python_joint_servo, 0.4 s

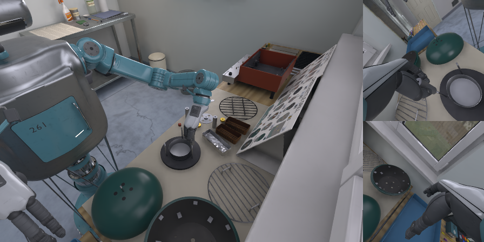R joints 106 41 -77 119 -111 95 -105, 480 -140 1141, 0 0 -100, 100 0 0, 96, tips 15 -12 123, 21 106 124, 4 106 125. L joints 43 44 -15 86 83 -96 -57, 490 321 953, -1 -1 -100, -26 97 -1, 13, tips 15 -31 124, 24 -59 126, 7 -61 125. Torso joints 318. Base. Camera 783 -66 1492, -48 55 -68, 78 62 -5
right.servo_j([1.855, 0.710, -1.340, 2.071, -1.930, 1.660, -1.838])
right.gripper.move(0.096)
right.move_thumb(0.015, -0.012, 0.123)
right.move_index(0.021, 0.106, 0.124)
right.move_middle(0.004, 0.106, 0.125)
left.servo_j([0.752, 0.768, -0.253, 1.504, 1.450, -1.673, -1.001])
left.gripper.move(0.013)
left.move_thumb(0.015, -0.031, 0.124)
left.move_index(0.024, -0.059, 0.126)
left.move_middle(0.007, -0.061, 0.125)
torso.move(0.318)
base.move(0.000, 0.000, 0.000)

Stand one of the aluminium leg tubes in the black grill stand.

left.servo_j([0.719, 0.757, -0.260, 1.478, 1.435, -1.639, -1.040])
left.gripper.move(0.000)
left.move_thumb(0.016, -0.045, 0.121)
left.move_index(0.022, -0.052, 0.123)
left.move_middle(0.006, -0.055, 0.122)
